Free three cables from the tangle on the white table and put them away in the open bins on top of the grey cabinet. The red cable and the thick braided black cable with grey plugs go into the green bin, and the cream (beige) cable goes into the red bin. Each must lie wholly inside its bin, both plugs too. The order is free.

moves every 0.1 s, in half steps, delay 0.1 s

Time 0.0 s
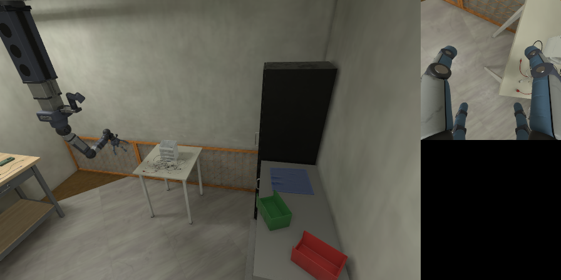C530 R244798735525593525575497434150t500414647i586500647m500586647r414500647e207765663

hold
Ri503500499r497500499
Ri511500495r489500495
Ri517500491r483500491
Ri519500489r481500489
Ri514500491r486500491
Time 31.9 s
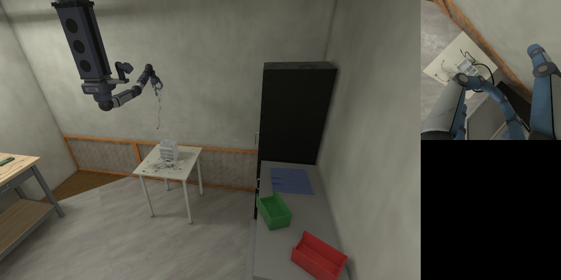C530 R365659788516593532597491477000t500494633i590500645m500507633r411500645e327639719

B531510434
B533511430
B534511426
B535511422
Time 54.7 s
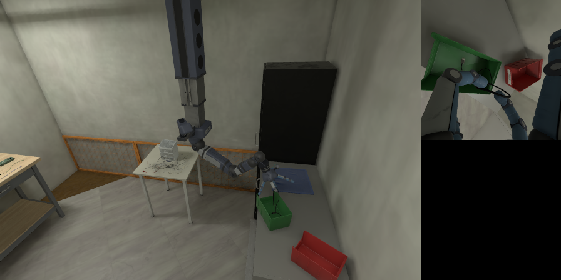C530 R596755511543585470482475405023t500481633i614500629m500520632r385500629e530750557

hold
hold
hold
R501510501505512494500
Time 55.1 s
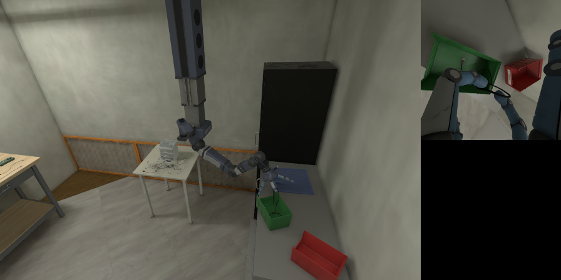C530 R596755511543585470482475405023t500481633i614500629m500520632r385500629e530750557

R501524501511524488500
R502536504518534486500
R504542504522542485500
R504546504523542486500
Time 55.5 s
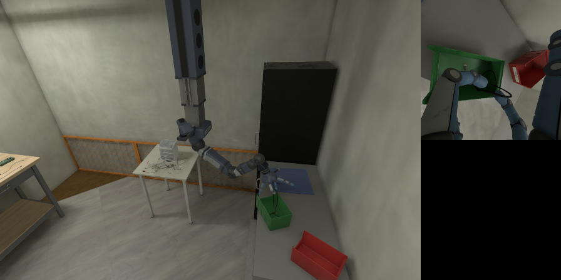C530 R596760512544584469461487409023t500481633i614500629m500520632r385500629e529754558

R503550505522538487500t500498500m500502500
R503554503514524491500t500494500m500505500
R501556501504510496500t500491500m500508500
R500558500t500489501m500511500
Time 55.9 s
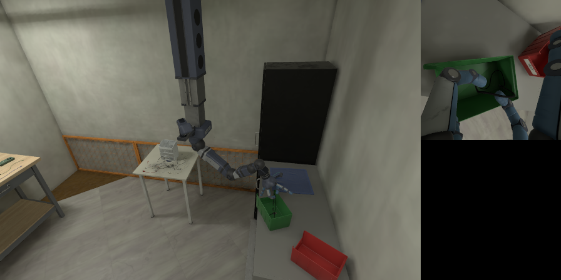C530 R597772513544585470441502419029t500477633i614500629m500522632r385500629e527760560

R500558500t500489504m500512504
R500558500t500492505m500510506
R500558500
R500558500
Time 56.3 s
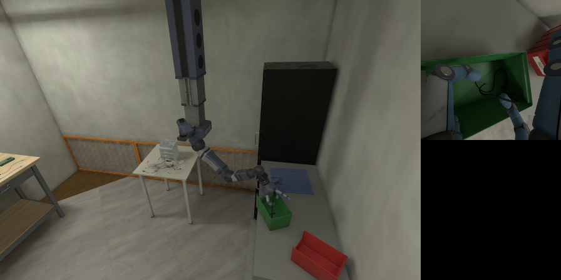C530 R597785512544585470440502420054t500465637i614500629m500535637r385500629e523767563

R500556500t500498501m500501501
R500546500t500499500
R500534500
R500518500
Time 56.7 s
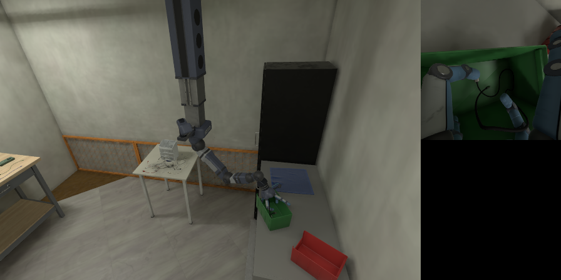C530 R597796513544585470441502420057t500463638i614500629m500537638r385500629e520772565

R500506500t500500501
hold
hold
hold
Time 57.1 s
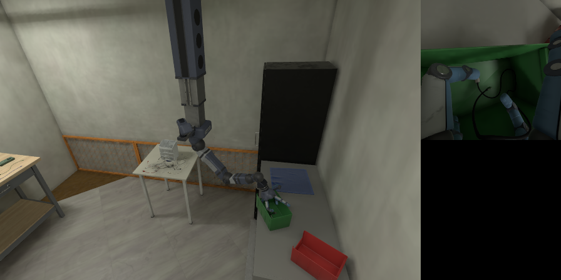C530 R597797512544585470441502420057t500463639i614500629m500537638r385500629e519773565

hold
hold
hold
hold
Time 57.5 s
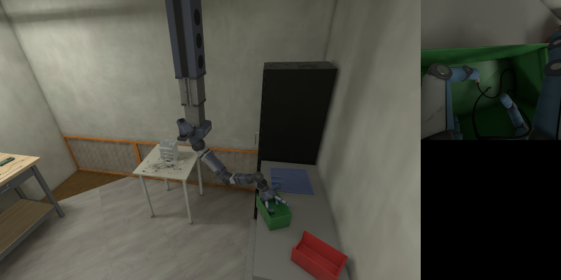C530 R597797512544585470441502420057t500463639i614500629m500537638r385500629e519773565

hold
hold
hold
hold
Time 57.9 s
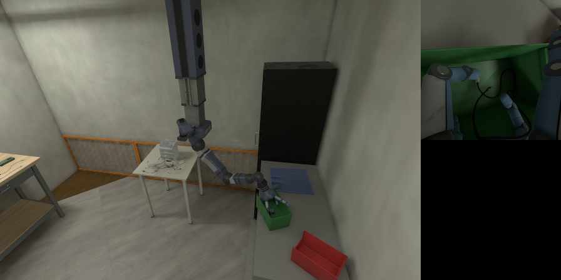C530 R597797512544585470441502420057t500463639i614500629m500537638r385500629e519773565

R500486500
R500472500
R500460500
R500454500
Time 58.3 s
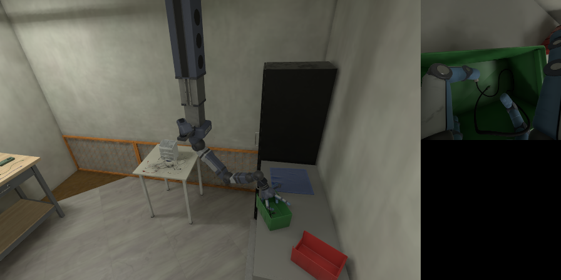C530 R597793512544584470441502420057t500463639i614500629m500537638r385500629e520772565

R500450500
R503450500t500498502m500502502
R506464503t500494506m500505506
R510476504501500501500t500492507m500508508
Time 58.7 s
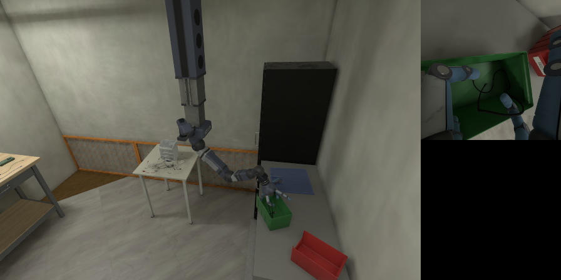C530 R597783512544584470441502420060t500462640i614500629m500538640r385500629e523767563

R512484505503500503500t500490505m500510506
R514488505504500501500t500490503m500511503
R514492505504500501500t500489501m500511501
R516494506503500503500t500489500m500512500
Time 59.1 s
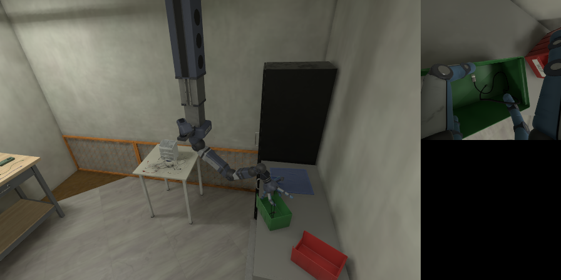C530 R600779514543586472441504420083t500450647i614500629m500550647r385500629e526763562

R516494506503500503500t500491500
R516494506503500503500
R516494503t500498500
R517492505503498503500
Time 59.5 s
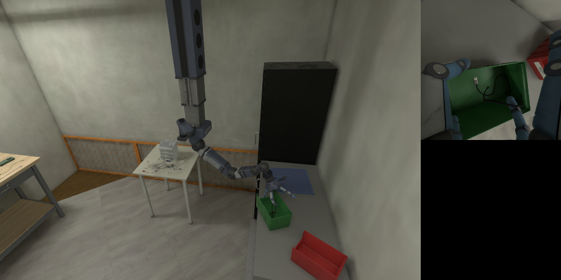C530 R603778515541587474440504420103t500440647i614500629m500559647r385500629e529759562

R516494506503498503500
R516492506503500503500
R514494505
R513494504501500501500
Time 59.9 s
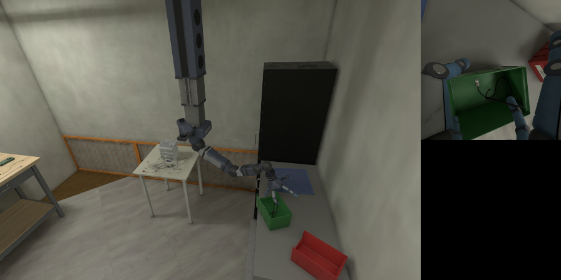C530 R607777516540589476441504420103t500440647i614500629m500559647r385500629e531754562

R506498503
hold
hold
R500500500
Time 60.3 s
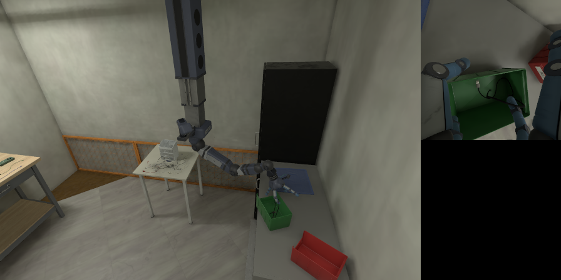C530 R608776517539589476441505420103t500440647i614500629m500559647r385500629e533752562

hold
hold
hold
hold
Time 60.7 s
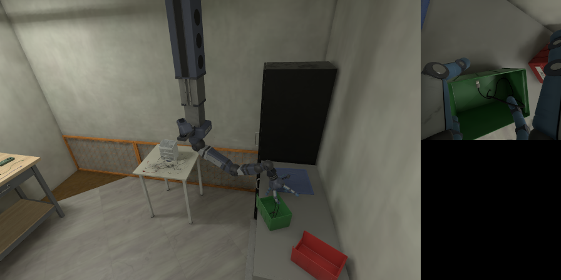C530 R608776517539589476441505420103t500440647i614500629m500559647r385500629e533752562

R499500499t500503500m500497500
R497500497t500505500m500495500
R497500495501502501500
R497500495t500504500m500495500
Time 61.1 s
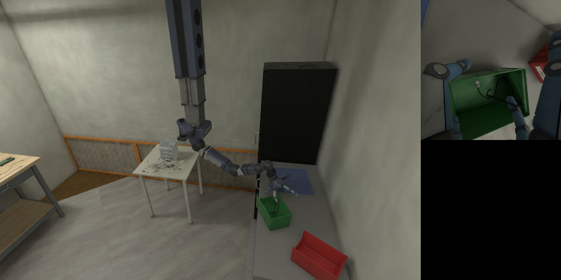C530 R608776516539589476441505420097t500443647i614500629m500557647r385500629e532752562

R496498496500502500500t500504500m500495500
R494502497500502500500t500504500m500495500
R496502496501502501500t500504500m500495500
R498500496t500505500m500495500
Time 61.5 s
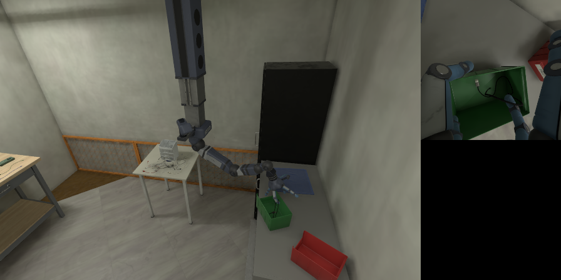C530 R607777515538589476439505421087t500448647i614500629m500551647r385500629e532752561

R498500496t500505500m500495500
R496500496501502501500t500505500m500495500
R496500496t500505499m500495499
R497500497500502500500t500505497m500495497
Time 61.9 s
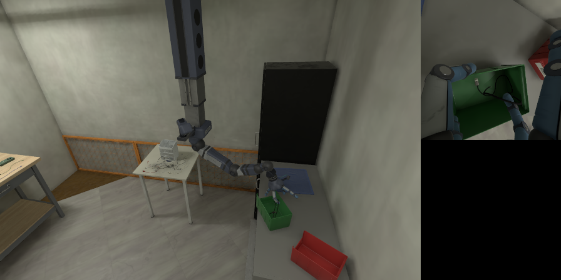C530 R606776514537590477438505421076t500454647i614500629m500546647r385500629e532751561

R497502497500502500500t500505496m500495496
R496502496t500505494m500495494
R496500496501502501500t500505494m500495494
R497500497t500505494m500495494
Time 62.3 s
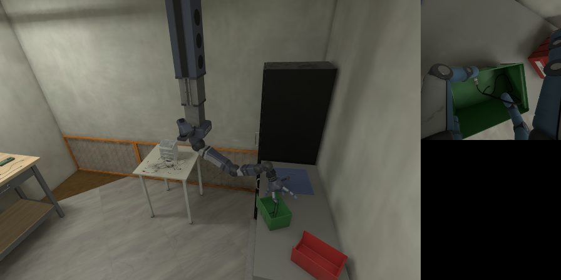C530 R605777514537590476437505422063t500460641i614500629m500539641r385500629e532751560

R498500496t500504495m500495494
R496500496m500495494
R496500496501502501500t500502498m500496496
R496500496t500502498m500496498
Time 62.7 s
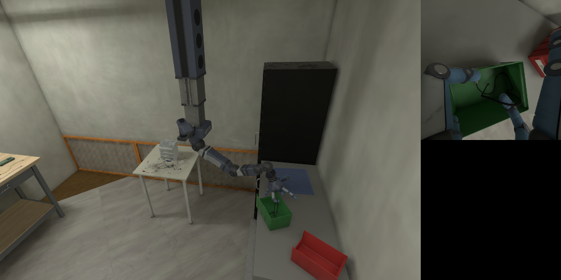C530 R604777513536590477437505423051t500465636i614500629m500533634r385500629e532751560

R498500496t500503497m500496499
R496502496500502500500t500503498m500496500
R496500496t500503499m500495500
R496500496501502501500t500503500m500495500
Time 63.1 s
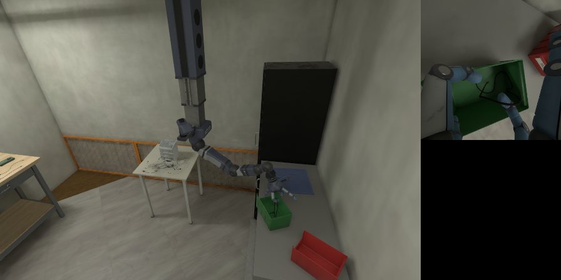C530 R604777512535591477436505424044t500469633i614500629m500529633r385500629e532751559

R498500496t500503500m500494500
R498500496m500494500
R496502496500502500500t500504500m500494500
R496502496t500505500m500494500
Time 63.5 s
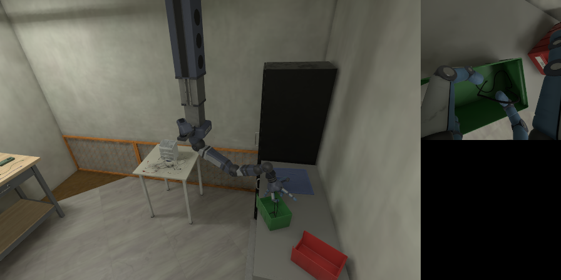C530 R603777511535591477435506424034t500472633i614500629m500522633r385500629e531750559

R496500496501502501500t500505500m500494500
R497500497t500505500m500494500
R497500497501502501500t500504500m500494500
R496502496t500505499m500494499
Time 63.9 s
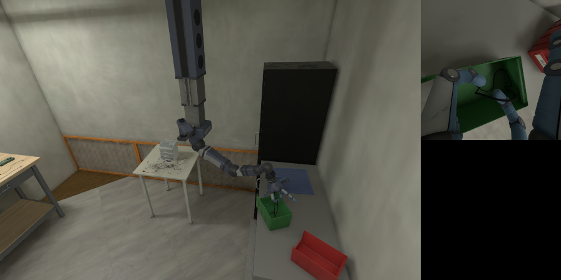C530 R602777510534591477434506425022t500478633i614500629m500516633r385500629e531750558

R496500496t500505499m500494499
R496500496500502500500t500505500m500494500
R497500497t500504500m500495500
R497500497501502501500t500504501m500495500
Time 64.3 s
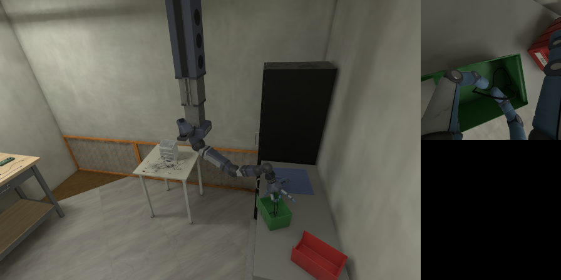C530 R601777510533591477433506426010t500484632i614500629m500509633r385500629e531750558

R496502496t500505500m500494499
R496502496501502501500t500505500m500494500
R492510500503504500500t500505500m500494502
R488518505503506497500t500505500m500495502
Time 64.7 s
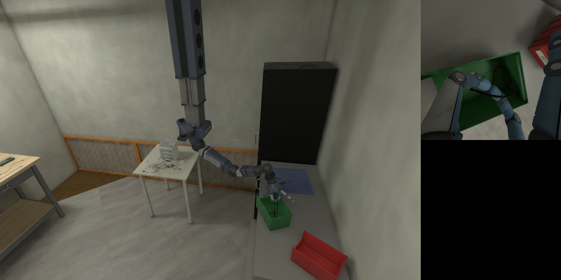C530 R600778509532592478432506427000t500489633i614500629m500503633r385500629e531750557

R481530510504510498500t500506500
R479538511504512498500t500507498
R486542509503508500500t500508498
R492546506t500508497
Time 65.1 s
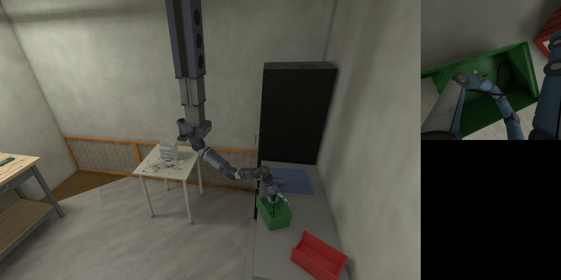C530 R596785511532592478427509433000t500492635i614500629m500503637r385500629e528757559

R499544501500502500500t500505496m500493495
R500544500t500509492i497500503m500485489r502500502
R500544500t500513488i494500505m500477481r505500504
R500544500t500517485m500473475r506500505
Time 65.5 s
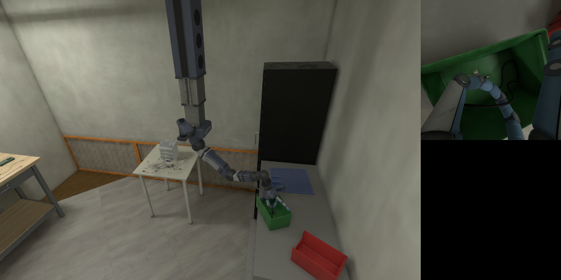C530 R596795511531592478426509434000t500493635i613500630m500504637r386500630e525762560

R500538500i494500505r506500505
R500530500i494500505r506500505
R500516500i493500505r506500505
Ri493500505r507500505
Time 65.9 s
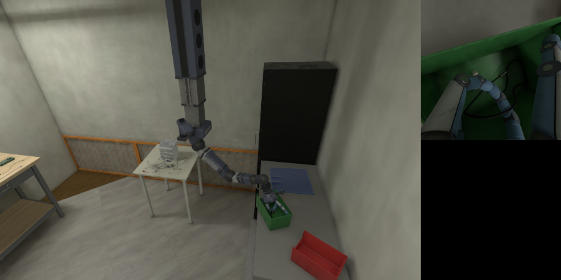C530 R596802511531592478426509433000t500494635i606500636m500503637r393500636e524765561

hold
Ri494500503
Rr503500502
Ri496500502r503500502
Ri495500503
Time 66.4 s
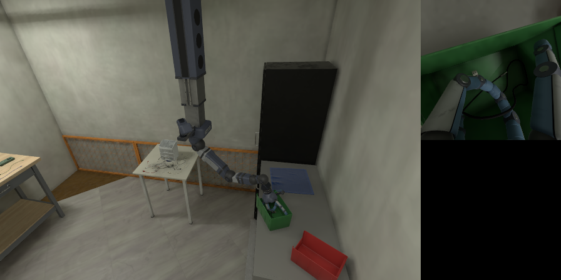C530 R596802511532592478426509433000t500494635i597500642m500503637r399500640e524765562

Ri494500503r501500500
Ri495500502
Ri498500501r501500500
Ri498500501r504500502
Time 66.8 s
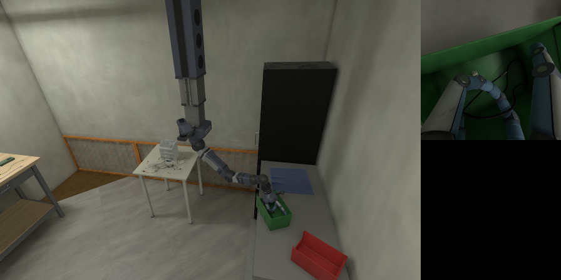C530 R596802511532592478426509433000t500494635i592500644m500503637r402500642e524765562

Rr505500503
Rr505500502
Ri499500500
Rr502500501
Rr503500501
